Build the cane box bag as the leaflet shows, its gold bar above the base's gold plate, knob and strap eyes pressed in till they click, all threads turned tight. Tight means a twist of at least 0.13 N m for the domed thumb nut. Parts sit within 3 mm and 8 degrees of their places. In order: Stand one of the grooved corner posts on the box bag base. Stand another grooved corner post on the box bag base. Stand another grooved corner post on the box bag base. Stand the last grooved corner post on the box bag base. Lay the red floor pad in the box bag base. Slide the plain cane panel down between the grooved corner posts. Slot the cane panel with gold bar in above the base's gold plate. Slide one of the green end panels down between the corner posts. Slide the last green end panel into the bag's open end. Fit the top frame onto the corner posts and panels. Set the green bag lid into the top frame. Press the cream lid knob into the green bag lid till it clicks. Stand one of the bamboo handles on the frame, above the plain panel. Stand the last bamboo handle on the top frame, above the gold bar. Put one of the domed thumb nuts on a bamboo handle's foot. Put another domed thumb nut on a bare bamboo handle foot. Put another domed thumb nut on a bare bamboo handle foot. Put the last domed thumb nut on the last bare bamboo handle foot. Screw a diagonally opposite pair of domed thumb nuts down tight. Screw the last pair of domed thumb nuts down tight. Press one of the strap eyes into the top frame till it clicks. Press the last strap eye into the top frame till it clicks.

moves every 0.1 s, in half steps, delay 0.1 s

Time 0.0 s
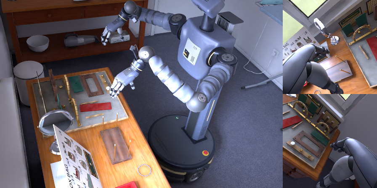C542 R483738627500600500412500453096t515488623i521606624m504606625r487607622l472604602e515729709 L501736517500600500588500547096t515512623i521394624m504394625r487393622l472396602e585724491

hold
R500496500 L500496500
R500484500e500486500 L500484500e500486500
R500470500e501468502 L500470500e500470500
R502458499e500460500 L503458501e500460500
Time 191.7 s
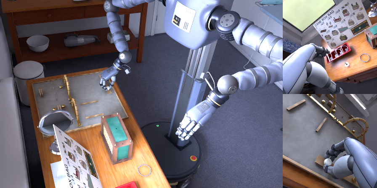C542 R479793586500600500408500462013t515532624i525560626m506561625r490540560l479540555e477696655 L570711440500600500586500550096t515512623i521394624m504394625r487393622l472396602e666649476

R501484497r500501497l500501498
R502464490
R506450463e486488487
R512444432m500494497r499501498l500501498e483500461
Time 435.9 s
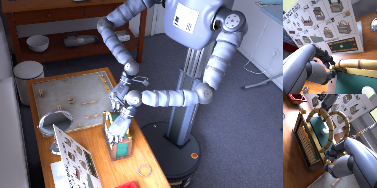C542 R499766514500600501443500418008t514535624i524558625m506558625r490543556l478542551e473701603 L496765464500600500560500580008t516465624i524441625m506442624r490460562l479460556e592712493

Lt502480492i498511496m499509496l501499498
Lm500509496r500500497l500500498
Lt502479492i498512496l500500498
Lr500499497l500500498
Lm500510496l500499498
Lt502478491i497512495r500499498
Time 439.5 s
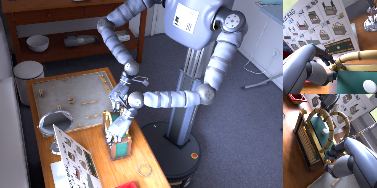C542 R499766514500600500443500418008t514535624i524558625m506558625r490543556l478542551e473701603 L496765464500600500562500578021t516471625i524435626m506434625r490459563l478461557e592712493

Lm500501500r500500502
hold
Ll501500501
hold
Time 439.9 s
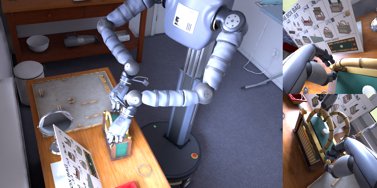C542 R499766514500600501443500418008t514535624i524557625m506558625r490543556l478542551e473701603 L496765464500600500560500580021t515471625i524435626m506435625r490459566l479461560e592712493

hold
L500502500
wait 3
L500500500500502500500
L496500502
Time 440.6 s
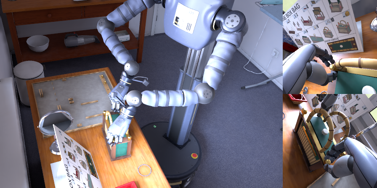C542 R499766514500600501443500418008t514535624i524557625m506558625r490543556l478542551e473701603 L496766464500600500561500580021t515471625i524435626m506435625r490459566l479461560e592712493

L498500501500502500500
L498498501
hold
hold
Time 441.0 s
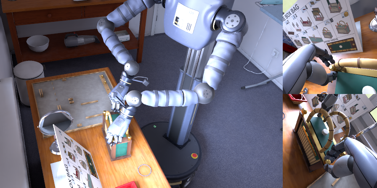C542 R499766514500600501443500418008t514535624i524557625m506558625r490543556l478542551e473701603 L496766464500600500562500579021t515471625i524435626m506435625r490459566l479461560e591712493

Lt500495500i499506500m500504500
Li499507500m500505500
Lt500495500i500507499m500505500
Lt500495500i500502499m500505500
Lt500498499i500503499m500501499
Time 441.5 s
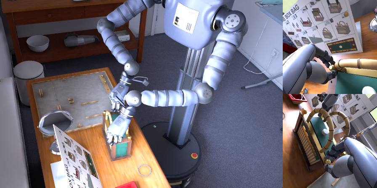C542 R499766514500600501443500418008t514535624i524557625m506558625r490543556l478542551e473701603 L496766464500600500562500579011t515466625i524440626m506440626r490459566l479461560e591712493

Lt501489496i498508497m500504497r500500499l500500499
Lt501482493i498512496m500508496r500500497l500500497
hold
Lr500500497l501500497
Lm499507497r500500497
